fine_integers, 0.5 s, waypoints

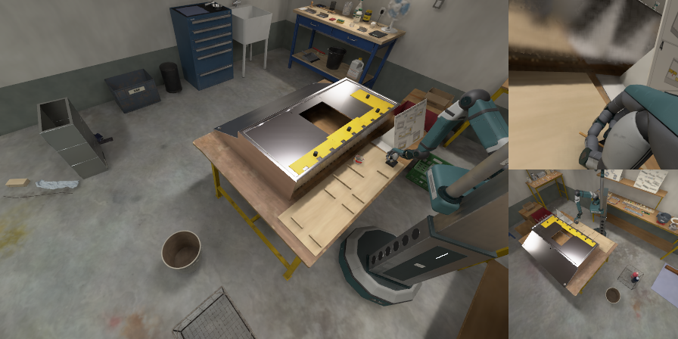R 428 263 37, -6 27 -96, 98 20 0, 0, tips 17 38 106, 19 51 108, 7 44 69. Base. Camera -838 820 1087, 60 19 -77, 36 -93 5
42780,26261,3749,-18385,-22573,-2535,0,1744,3847,10602,1916,5140,10759,658,4352,6950,0,0,0

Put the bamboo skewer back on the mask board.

42876,26226,2307,-18400,-22569,-2587,55,1748,3963,10553,1981,4852,10598,640,4396,6811,0,1,12
